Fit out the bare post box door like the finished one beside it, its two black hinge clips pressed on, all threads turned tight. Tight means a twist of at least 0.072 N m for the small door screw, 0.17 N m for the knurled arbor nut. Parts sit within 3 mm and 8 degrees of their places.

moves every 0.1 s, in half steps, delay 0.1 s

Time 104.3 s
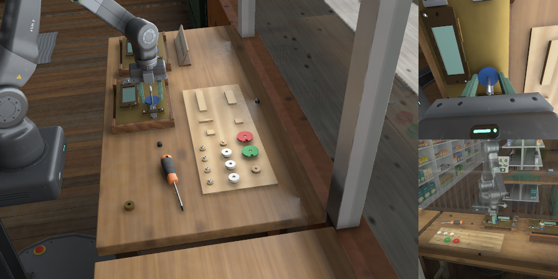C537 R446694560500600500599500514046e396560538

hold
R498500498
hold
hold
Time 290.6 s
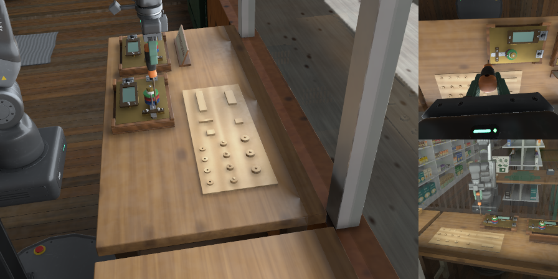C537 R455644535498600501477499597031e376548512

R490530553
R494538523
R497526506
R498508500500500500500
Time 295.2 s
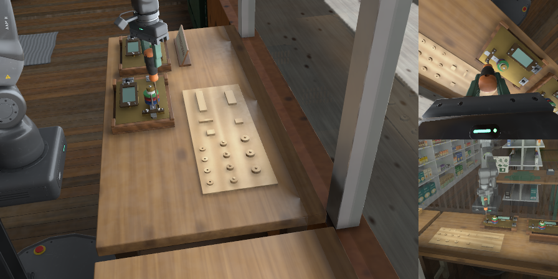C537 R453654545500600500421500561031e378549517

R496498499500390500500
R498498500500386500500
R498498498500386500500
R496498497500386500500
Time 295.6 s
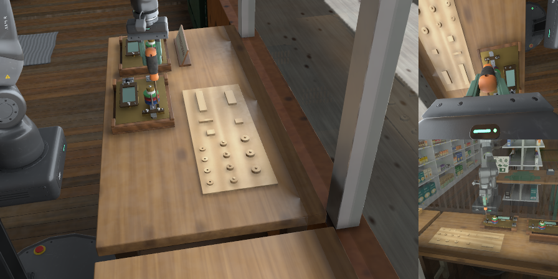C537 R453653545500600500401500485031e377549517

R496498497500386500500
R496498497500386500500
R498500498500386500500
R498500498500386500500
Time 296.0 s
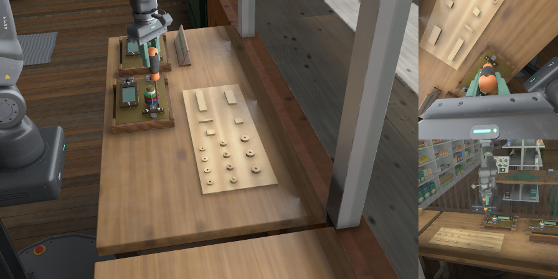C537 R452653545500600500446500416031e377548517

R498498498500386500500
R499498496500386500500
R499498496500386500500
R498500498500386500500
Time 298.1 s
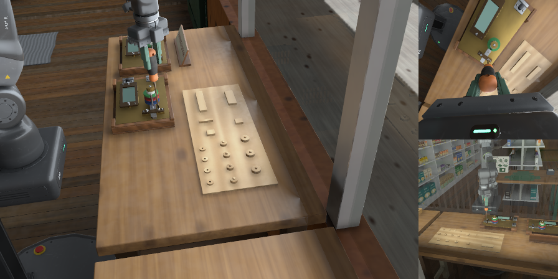C537 R453655544500600500570500571031e378549517

R496506499502616500500
R496506499502618500500
R498506500502618500500
R498506500502618500500
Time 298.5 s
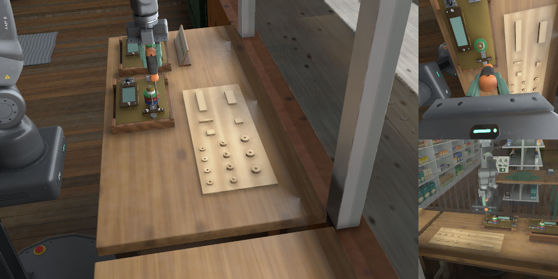C537 R452655544500600500600500496031e378549517

R498506502502618500500
R498506502500618500500
R498506502500618500500
R498506502502618500500
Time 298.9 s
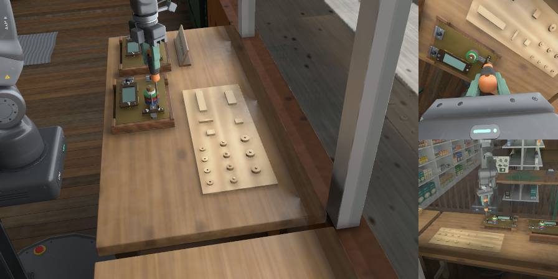C537 R452655544500600499562500421031e378549517

R498506502502618498500
R500506502502618500500
R500506502502618500500
R500506502502618500500
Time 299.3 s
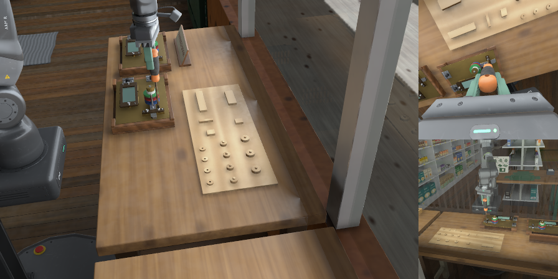C537 R452655545500600500480500402031e378549517

R500506502500618500500
R500506500500618500500
R500506500500618500500
R500506500500618500500
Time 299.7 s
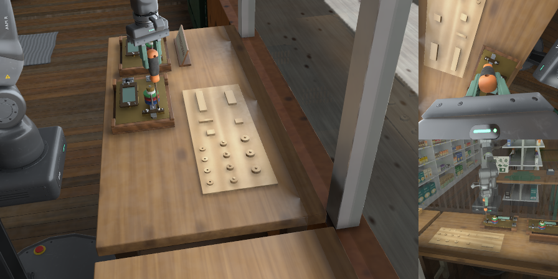C537 R452655545500600500413500451031e378549518

R500506498500618500500
R500506498500618500500
R500506498500618500500
R500504498500608500500
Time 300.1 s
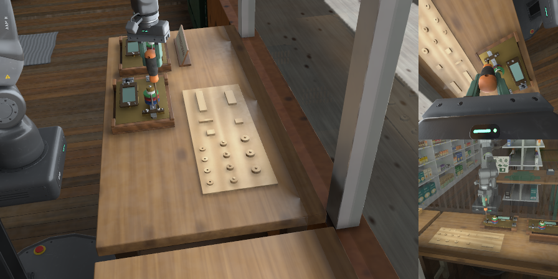C537 R453655545500600500406500535031e378549518

R500498498500564500500
R498492498500510500500
R498492500500452500500
R498494500500408500500
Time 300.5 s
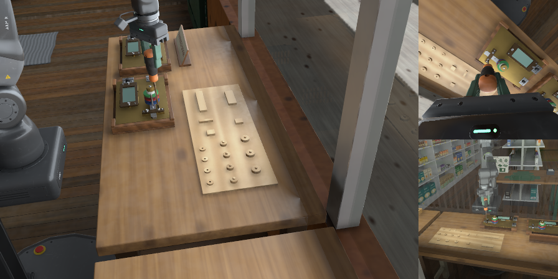C537 R453654545500600500421500562031e378549517

R498498500500390500500
R496498499500386500500
R496498499500386500500
R496498497502386500500
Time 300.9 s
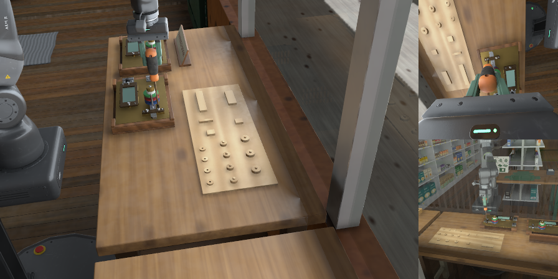C537 R452654545500600500401500485031e378549517

R496500497502386500500
R496500497500386500500
R498498498498386500500
R498498498500386500500
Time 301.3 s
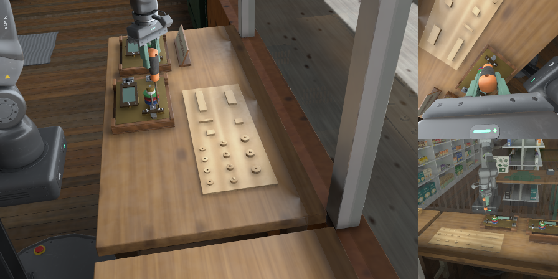C537 R452654545500600500446500416031e377549517

R498498498500386500500
R499498496500386500500
R499498496500386500500
R500500498500386500500
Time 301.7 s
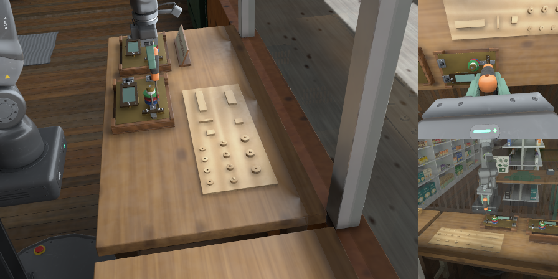C537 R452654545500600500528500404031e377548517

R500500498500386500500
R500498498500386500500
R500498498500386500500
R500498498500384498500
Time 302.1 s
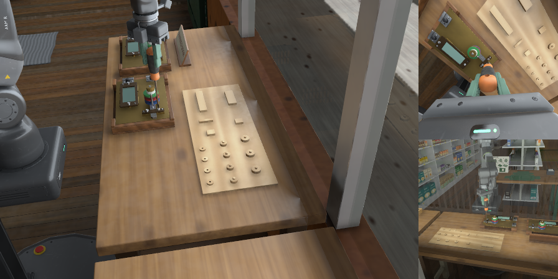C537 R452654544500600500591500458031e377549517

R500498498500384498500
R500498500500386500500
R500500500500386500500
R500500500500394500500
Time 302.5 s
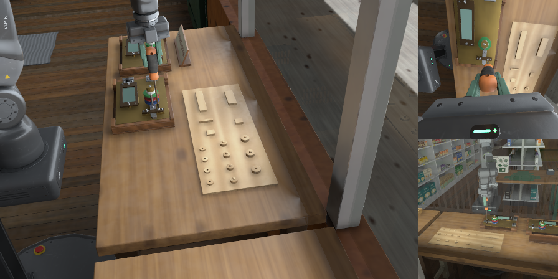C537 R453654544500600500591500541031e377549517

R500506500500434500500
R500512500500476500500
hold
R498506498
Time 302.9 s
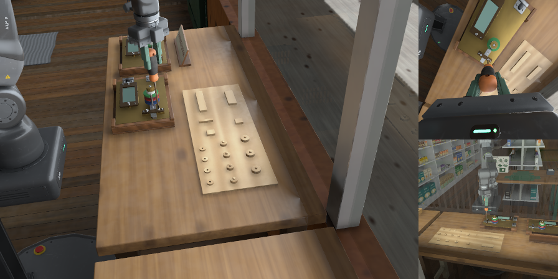C537 R453655544500600500567500574031e378549518

hold
hold
R498506500500548500500
R498506498500596500500
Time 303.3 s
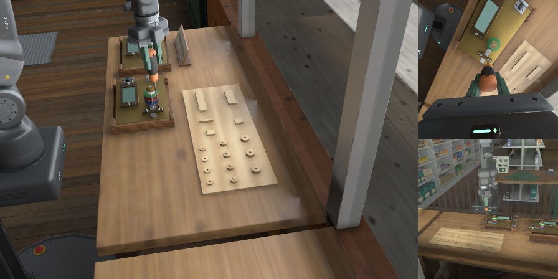C537 R453655544500600500570500571031e378549518

R496506497500616500500
R496506497502618500500
R496506499500618500500
R496506499500618500500
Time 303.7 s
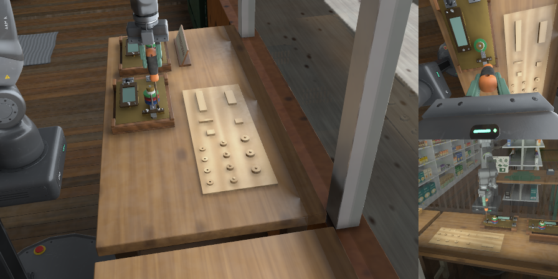C537 R453655544500600500600500495031e378549517

R496506499500618500500
R496506499502618500500
R498506502500618500500
R498506502500618500500
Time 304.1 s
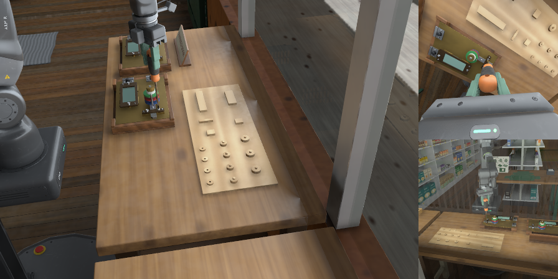C537 R452655544500600500561500421031e378549517

R498506502500618500500
R498506502502618500500
R498506502502618500500
R500506502502618500500
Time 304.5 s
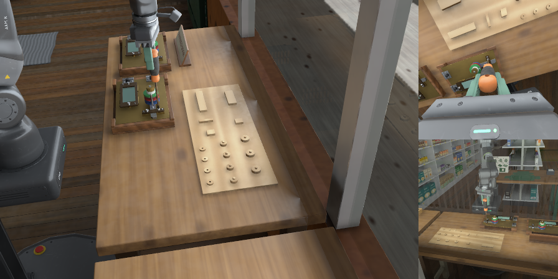C537 R452655545500600500480500402031e378549517

R500506502502618500500
R500506500502618500500
R500506500500618500500
R500506500500618500500
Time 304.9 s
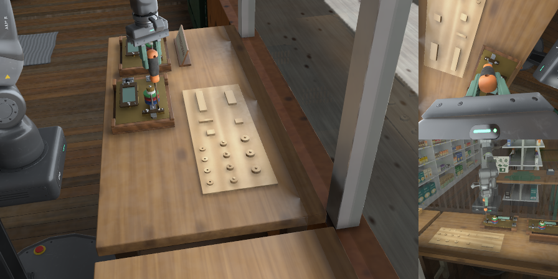C537 R452655545500600500413500451031e378549518

R500506500500618500500
R500506498502618500500
R502506498502618500500
R500506498500610500500
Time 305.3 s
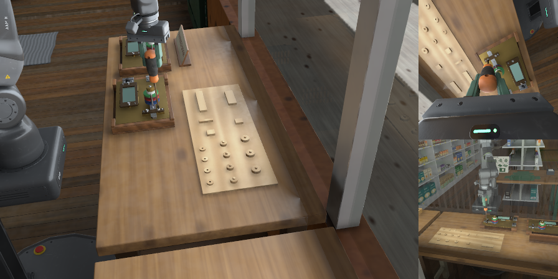C537 R453655545500600500406500535031e378549518

R500500500500564500500
R498494500500510500500
R498492500500452500500
R496494499500408500500
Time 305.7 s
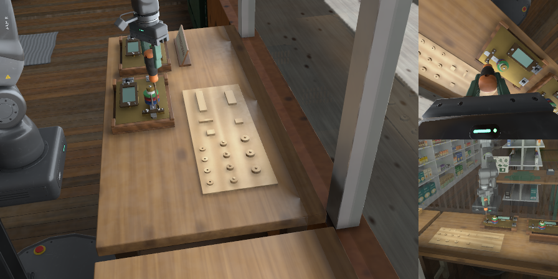C537 R453654545500600500421500562031e378549518

R496498499500390500500
R496498499502386500500
R498498498502386500500
R498498498500386500500
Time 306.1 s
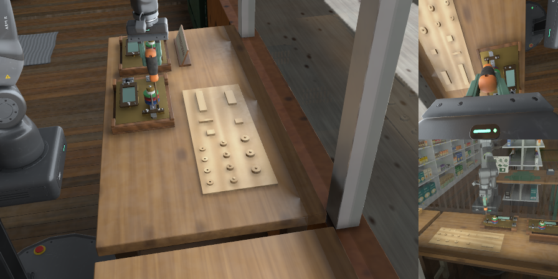C537 R452654545500600500401500485031e378549517

R496498497500386500500
R496498497500386500500
R496498497500386500500
R498500498500386500500
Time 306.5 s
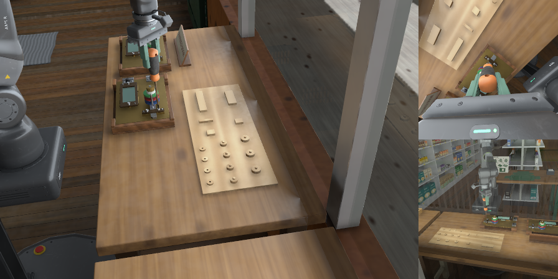C537 R452654545500600500446500416031e377549517

R499500496500386500500
R499500496500386500500
R499498496500386498500
R500498498500386498500
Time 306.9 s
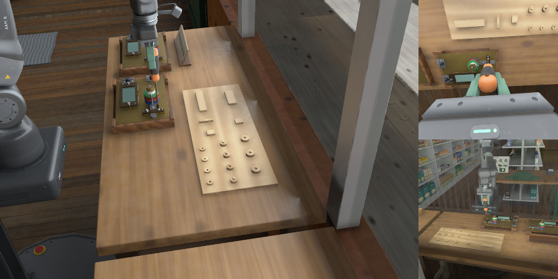C537 R452654545500600500528500404031e377549517

R500498498500386500500
R500500498500384500500
R500500498500384500500
R500498498500386500500
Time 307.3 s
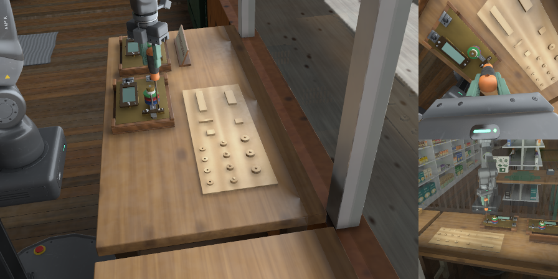C537 R452654544500600500591500459031e377549517

R502498498500386500500
R502498500500386500500
R500498500500386498500
R500500500500394498500
